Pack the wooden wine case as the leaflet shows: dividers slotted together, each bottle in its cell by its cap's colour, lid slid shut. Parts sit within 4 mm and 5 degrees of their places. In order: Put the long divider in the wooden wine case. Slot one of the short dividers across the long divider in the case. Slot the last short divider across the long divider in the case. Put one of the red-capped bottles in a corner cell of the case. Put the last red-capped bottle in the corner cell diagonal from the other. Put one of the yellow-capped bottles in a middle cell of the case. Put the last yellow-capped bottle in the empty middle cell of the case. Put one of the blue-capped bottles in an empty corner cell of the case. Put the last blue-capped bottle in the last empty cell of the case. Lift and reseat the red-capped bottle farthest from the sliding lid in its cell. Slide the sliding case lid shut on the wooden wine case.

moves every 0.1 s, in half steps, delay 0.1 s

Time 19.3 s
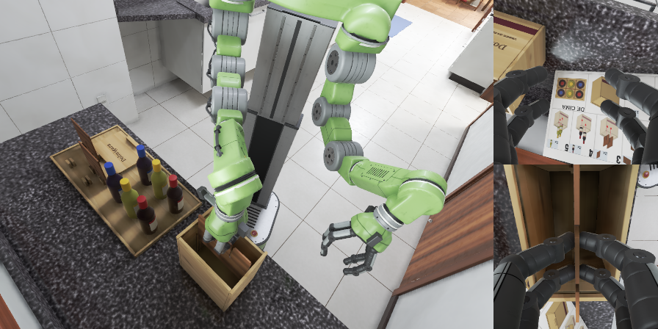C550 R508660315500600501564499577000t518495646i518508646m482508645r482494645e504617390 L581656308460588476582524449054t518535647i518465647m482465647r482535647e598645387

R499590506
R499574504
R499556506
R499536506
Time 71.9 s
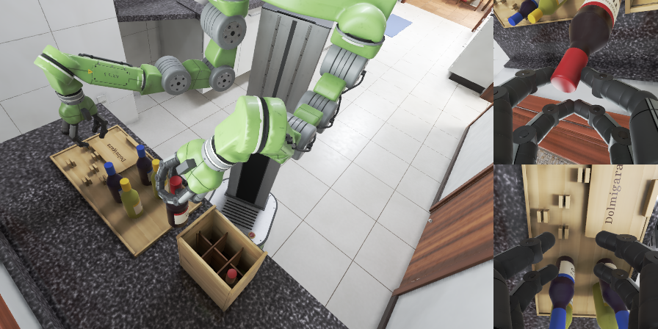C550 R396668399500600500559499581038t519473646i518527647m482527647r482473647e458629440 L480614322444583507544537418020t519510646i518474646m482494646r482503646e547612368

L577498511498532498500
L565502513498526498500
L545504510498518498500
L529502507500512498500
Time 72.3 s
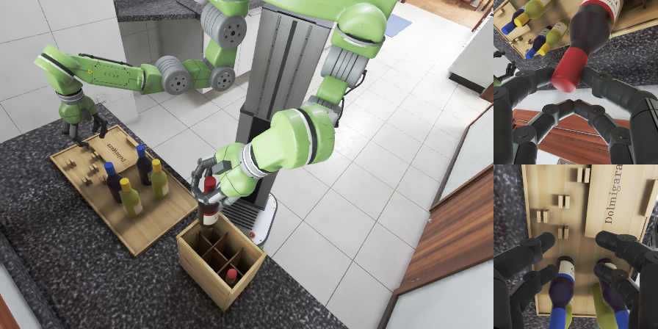C550 R397668399500600500559499581038t519473646i518527647m482527647r482473647e458629440 L496614324448584518524534409020t519510646i518474646m482494646r482503646e558603372

L516500504
hold
hold
hold
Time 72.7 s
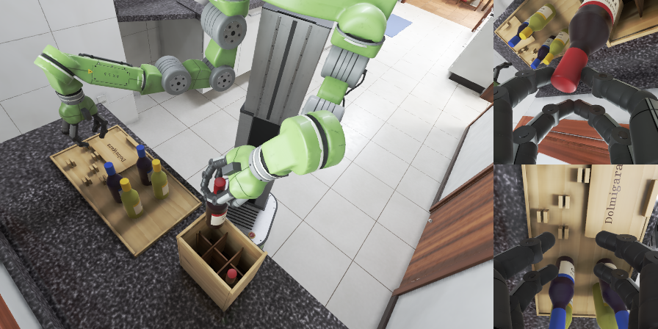C550 R396668399500600500559499581038t519473646i518527647m482527647r482473647e458629440 L499615325450584520520534408020t519510646i518474646m482494646r482503646e560600373

hold
hold
L505496505
L505496505
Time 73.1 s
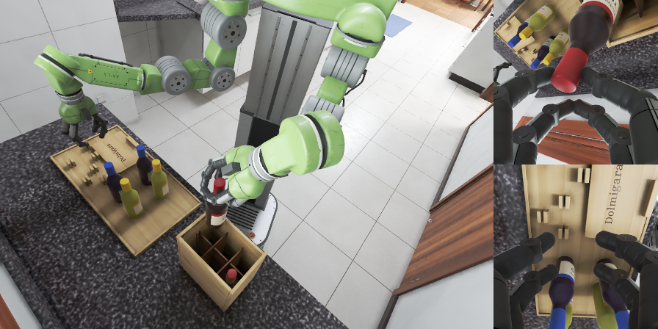C550 R396668399500600500559499581038t519473646i518527647m482527647r482473647e458629440 L499615325450584520520534408020t519510646i518474646m482494646r482503646e560600373

hold
L505496503
hold
hold
L503512503498500498500
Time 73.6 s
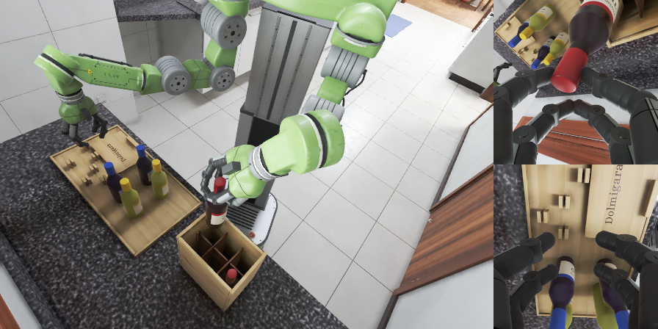C550 R396668399500600500559499581038t519473646i518527647m482527647r482473647e458629440 L499615325450584520520534408020t519510646i518474646m482494646r482503646e560600373

L503534505i501533486
L503552507498500498500i501533486
L502556509i501533486
L504558509i501533486
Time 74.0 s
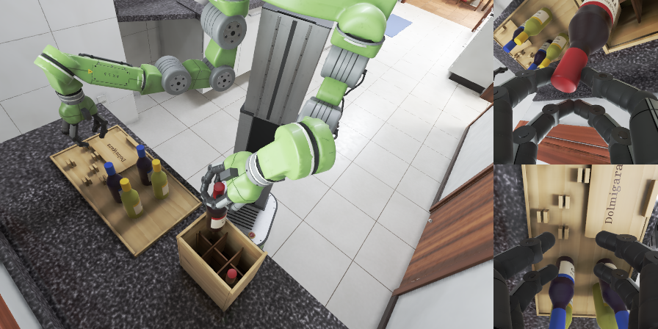C550 R396668399500600500559499581038t519473646i518527647m482527647r482473647e458629440 L499622325451585519520533408020t519510646i518474646m482494646r482503646e560606374

L505556507t499475485i501533486
L505556505i501533486
L503558503i501533486e503538507
L504572501i501533486
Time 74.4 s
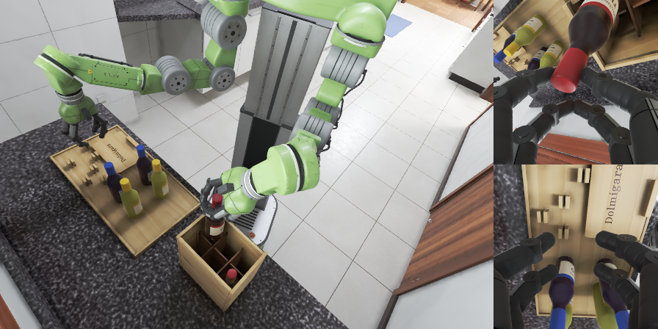C550 R396668399500600500559499581038t519473646i518527647m482527647r482473647e458629440 L499636326451585519520532408020t518510646i518474646m482494646r482503646e561619377

L504588501i501533486
L504598501i501533486
L504598501i501533486
L504582501i501533486
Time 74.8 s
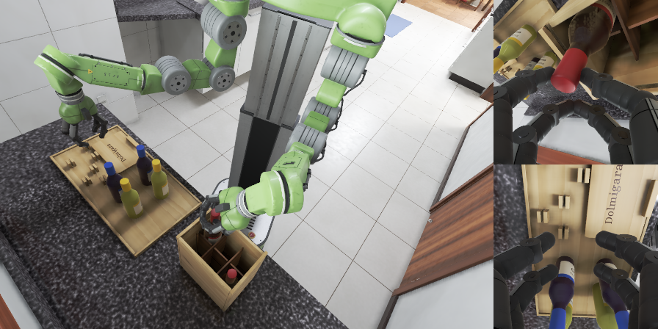C550 R396668399500600500559499581038t519473646i518527647m482527647r482473647e458629440 L499656326451585519520533408020t518510646i518474646m482494646r482503646e562632379

L506564501i501533486
L506542501i501533486
L503524503i501533486
L503508503i501533486
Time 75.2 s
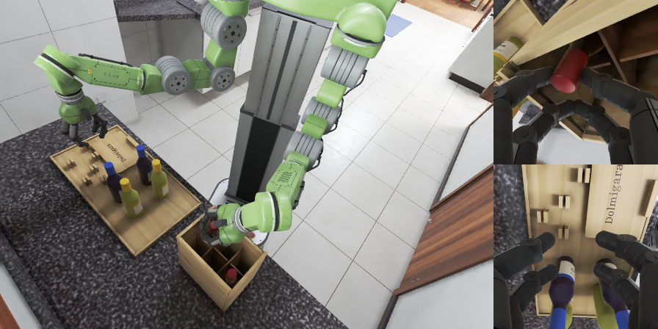C550 R396668399500600500559499581038t519473646i518527647m482527647r482473647e458629440 L499670326451585519520533408020t518510646i518474646m482494646r482503646e563638381

L503500503t500476486i501533487
Li501533486
hold
Lt500487493i501520494
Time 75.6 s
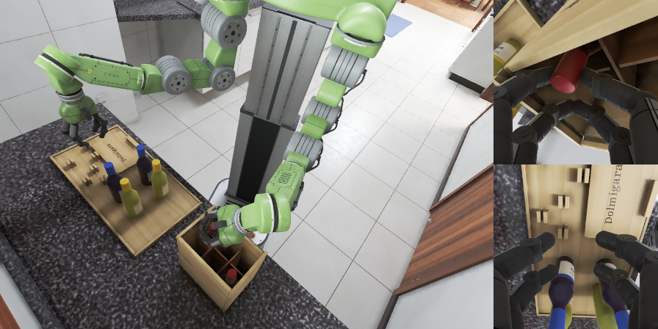C550 R396668399500600500559499581038t519473646i518527647m482527647r482473647e457629440 L499670326451585519520532408020t518510646i518474646m482494646r482503646e563638381

Lt500511499i500490500
Lt500509497
Lt500509497i500490500
L504500501t500505501i500490500
Lt500501503i500497500
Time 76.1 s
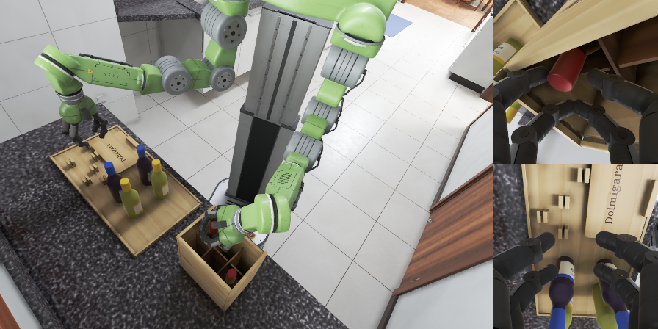C550 R396668399500600500559499581038t519473646i518527647m482527647r482473647e457629440 L499670326451585519520533408037t518519643i518466646m482494646r482503646e563638381

Li500502500
Li500505501
Li500507501
Lt500499500i500503500
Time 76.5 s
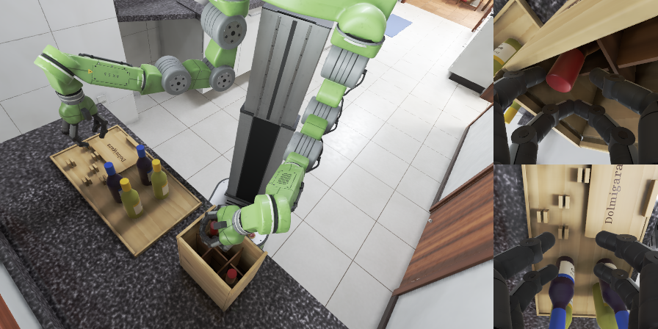C550 R396668399500600500559499581038t519473646i518527647m482527647r482473647e457629440 L499671326451585519520533408038t518520646i518465646m482494646r482503646e563638381

Li500499500
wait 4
L502500500
hold
hold
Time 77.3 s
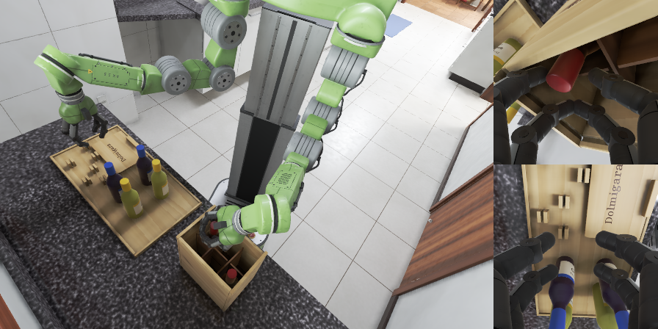C550 R396668399500600500559499581038t519473646i518527647m482527647r482473647e457629440 L499671326451585519520533408037t518519646i518466647m482494646r482503646e563638381

hold
L503476503
L503452505
L495432513496500499500
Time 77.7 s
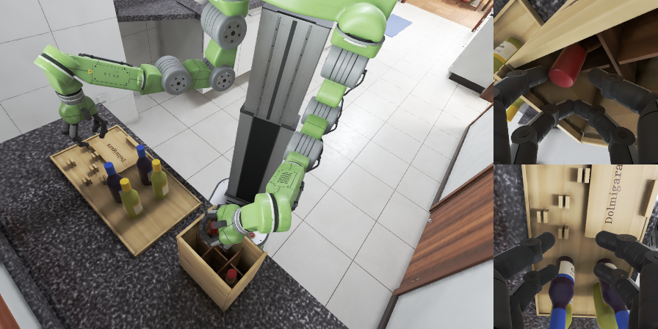C550 R396668399500600500559499581038t519473646i518527647m482527647r482473647e457629440 L499666326451585519520533408037t518519646i518466647m482494646r482503646e563636380

L478428526494498499500
L451448544492492498500t500501501
L431474560491490496500
L421488568489488493500
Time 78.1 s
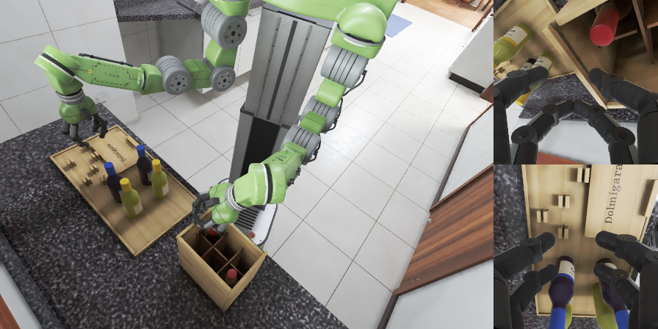C550 R397668399500600500559499581038t519473646i518527647m482527647r482473647e458629440 L492656332452587513524528407038t518519647i518466647m482494646r482503646e559634383

L421490570487488493500
L424494573487488495500
L428496574487488495500
L431502579489488495500
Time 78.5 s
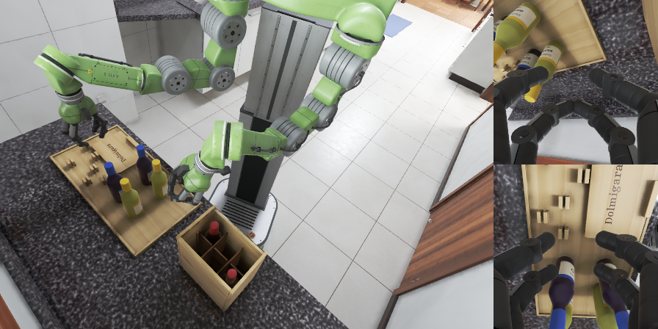C550 R396668399500600500559499581038t519473646i518527647m482527647r482473647e457629440 L474654347456590501534518408038t518520647i518466647m482494646r482503646e551637392

L434504582489490495500
L438510584489490495500
L440512585489488495500
L445514582489490493500
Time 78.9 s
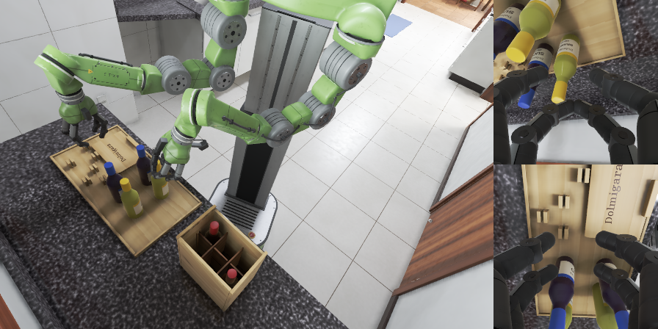C550 R396668399500600500559499581038t519473646i518527647m482527647r482473647e458629440 L458657366461591488543507410038t518520647i518466647m482494646r482503646e541639406

L453514573491492496500e469496544
L467514556493494496500e480498532
L481512537496496499500e487500522
L494506517498498500500
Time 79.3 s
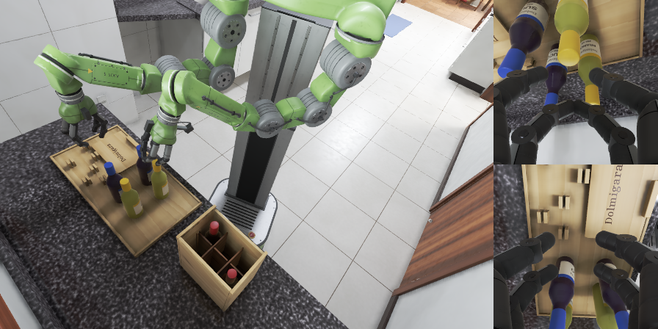C550 R396668399500600500559499581038t519473646i518527647m482527647r482473647e458629440 L449660378465592481548500412038t518520647i518466647m482494646r482503646e536639413

hold
hold
hold
L504514501i500514500m500513492r500486490
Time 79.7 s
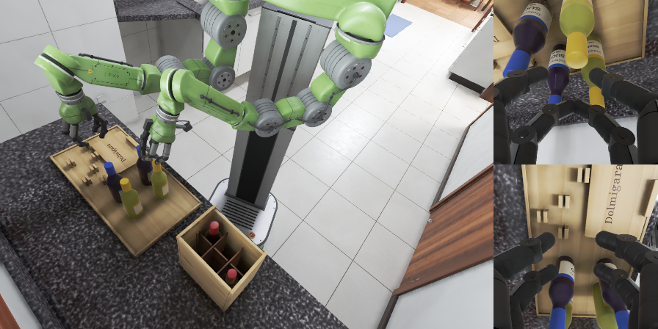C550 R397668399500600500559499581038t519473646i518527647m482527647r482473647e458629440 L449660378465592481548500412038t518520647i518466647m482494646r482503646e536639414

L503530503t500506500i500509500m500479501r500524501
L503534503t500507500i500504500m500478501r500525501
L504526501i500499500
L504514501
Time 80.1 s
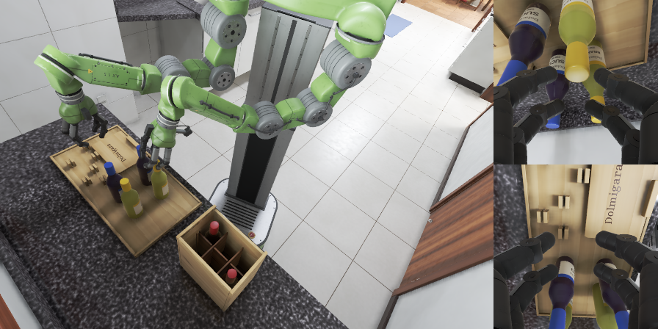C550 R396668399500600500559499581038t519473646i518527647m482527647r482473647e458629440 L449666379465592481548500412036t518526647i518474647m482477646r482522647e537642414

Lm500497500
Lr500501500
hold
Lt500496500i500503500m500502500r500497500
Lt500494500i500506500m500505500r500495500
Lt500494500r500495500
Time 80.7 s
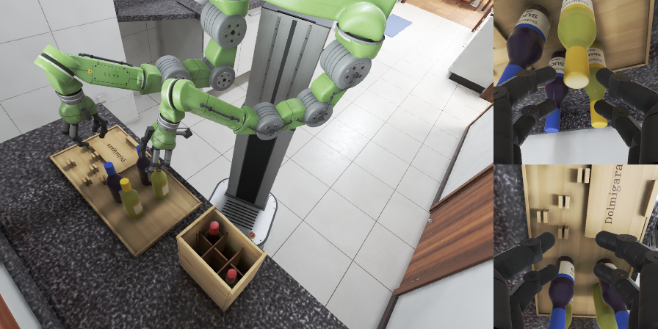C550 R396668399500600500559499581038t519473646i518527647m482527647r482473647e458629440 L449667379465592481548500412034t518524647i518475647m482473647r482527647e538643414

Lt500494500i500506500m500505500r500495500
Lt500494500i500506500m500505500r500495500
Lt500499500i500506500m500505500r500495500
Li500501500m500505500r500495500
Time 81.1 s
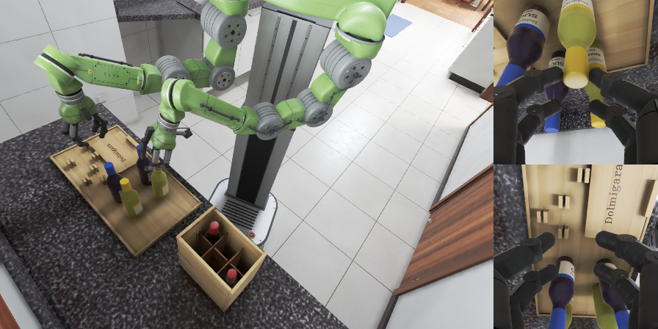C550 R396668399500600500559499581038t519473646i518527647m482527647r482473647e458629440 L449667378465591481548500412022t518518647i518481647m482479647r482521647e538643414

Lt500500499m500505500r500495500
Li500500499m500505500r500494500
Lm500505500r500494500
Lm500505500r500494500
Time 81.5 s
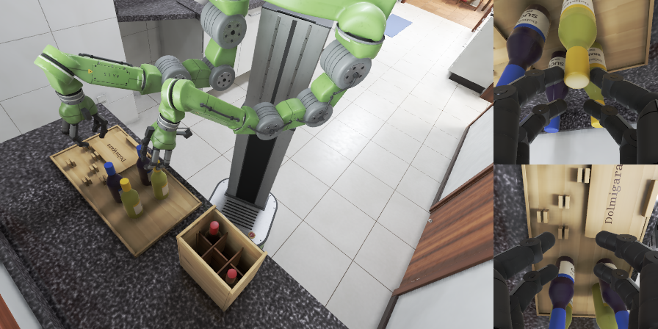C550 R396668399500600500559499581038t519473646i518527647m482527647r482473647e458629440 L449667378465592481548500412023t518520647i518481647m482485647r482514647e537643414

Lm500505500r500494500
Lm500505500r500494500
Lm500505500r500494500
Lm500505500
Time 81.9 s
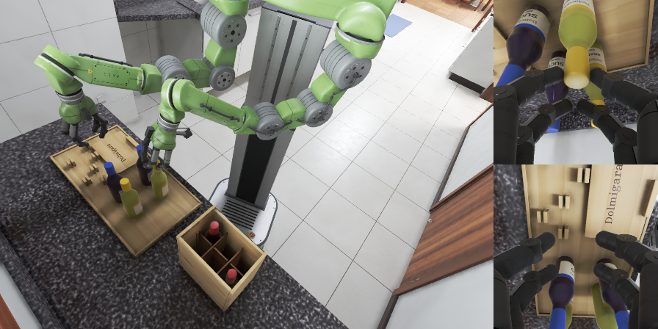C550 R396668399500600500559499581038t519473646i518527647m482527647r482473647e458629440 L449667378465592481548500412023t518520647i518481647m482491647r482507647e538643414

Lt500495498i500507498m500506497r500494497
Lt500486495i500520492m500518490r500481489
Lt500477490i500531484m500529481r500470480
Lt500475488i500533482m500532479r500468478
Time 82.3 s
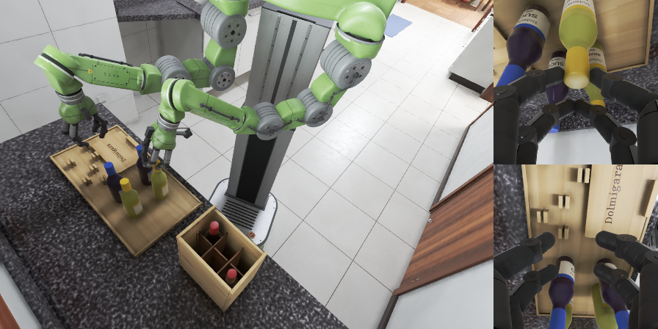C550 R396668399500600500559499581038t519473646i518527647m482527647r482473647e458629440 L449667378465592481548500412020t518519646i518483646m482493646r482505646e538643414

Li500534482r500468478
hold
hold
L506478499
L513456495500498500500
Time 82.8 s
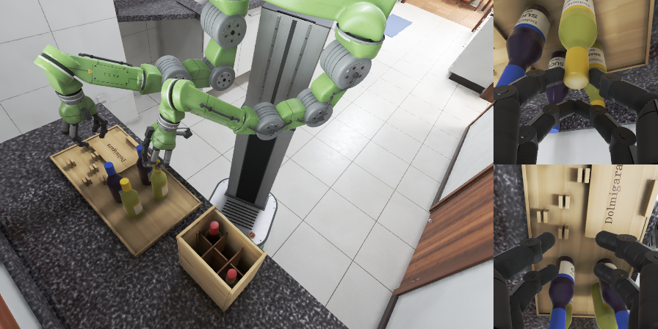C550 R396668399500600500559499581038t519473646i518527647m482527647r482473647e458629440 L449667379465592481548500412018t518517646i518483646m482494645r482504646e538643414

L527432481
L543420473500498500500
L555412465500496500500
L563410459500496500500
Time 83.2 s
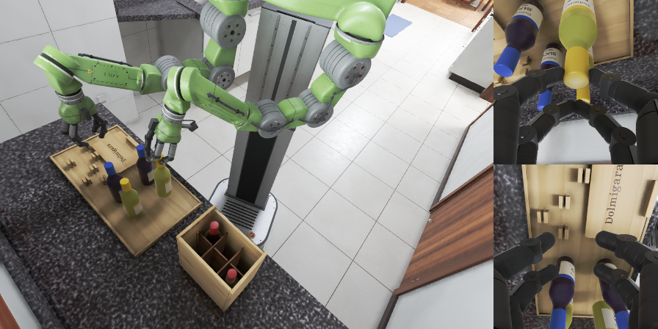C550 R396668399500600500559499581038t519473646i518527647m482527647r482473647e458629440 L457651373465591480550500413018t518517646i518483646m482494645r482504646e539636411

L563410457500496500500
L562410454500496500500
L562412453498496500500
L563416449498496498500
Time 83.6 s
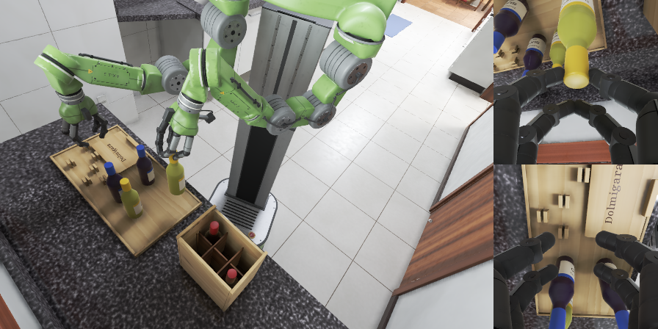C550 R397668399500600500559499581038t519473646i518527647m482527647r482473647e458629440 L468635364464591479552501415018t518517646i518483646m482494645r482504646e542629407

L562420442500494498500
L563424438500494500500
L566430433500494500500
L569438432500494500500
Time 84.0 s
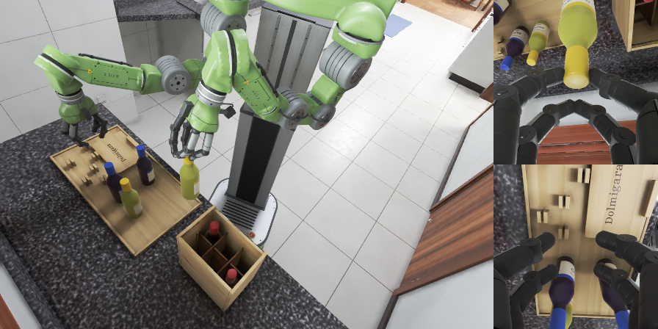C550 R396668399500600500559499581038t519473646i518527647m482527647r482473647e458629440 L482618349466591478556501417018t518517646i518483646m482494645r482504646e548614399

L572448428498494500500
L574460425498494500500
L575478423500492500500
L575494423500492500500
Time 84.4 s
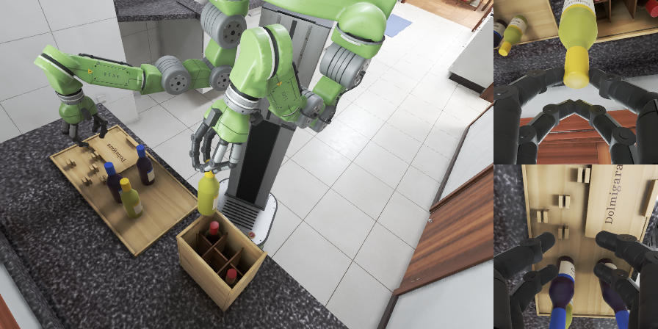C550 R396668399500600500559499581038t519473646i518527647m482527647r482473647e458629440 L498610332466591476560501420018t518517646i518483646m482494645r482504646e554606391

L567504431498494500500e526500467
L556506445498496500500e521502472
L541506462500496500500e517504477
L528504478e511500486
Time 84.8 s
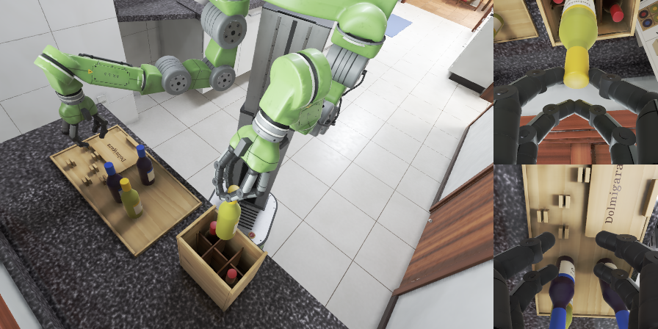C550 R397668399500600500559499581038t519473646i518527647m482527647r482473647e458629440 L509612319467591475562501422018t518517646i518483646m482494645r482504646e559607385

L516500491498498500500e508498494
Le503498497
L503496503
hold
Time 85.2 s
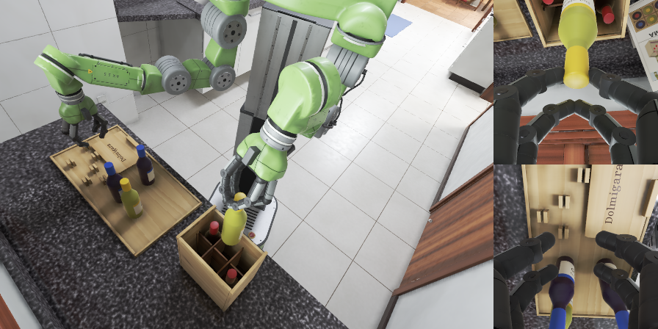C550 R396668399500600500559499581038t519473646i518527647m482527647r482473647e458629440 L511612318467591474563500422018t518517646i518483646m482494645r482504646e560607384

L503500503
L503516503502500500500
L505536503
L507552504502500500500
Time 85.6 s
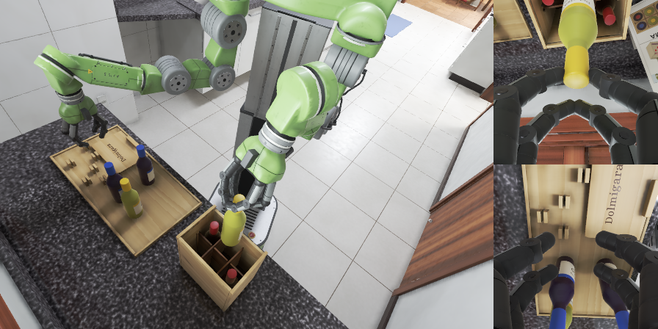C550 R396668399500600500559499581038t519473646i518527647m482527647r482473647e458629440 L511617318467591474563501422018t518517646i518483646m482494645r482504646e561610384

L507558504
L507558506
L505556505
L505556503
